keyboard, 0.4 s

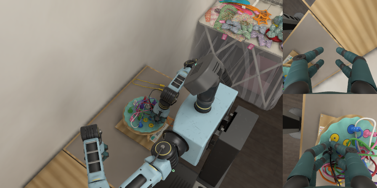R 90 1212 760, -21 98 -3, -90 -18 40, 0, tips 19 -4 132, 19 7 132, -19 10 131, -19 -7 131. L -200 1130 507, 0 100 0, -98 0 -19, 30, tips 18 23 131, 19 -23 131, -19 -23 131, -19 23 131. Base. Camera 1360, 0 79 61, 100 0 0

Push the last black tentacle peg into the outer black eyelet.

R> d4 r6 w6 i14 q3 l7
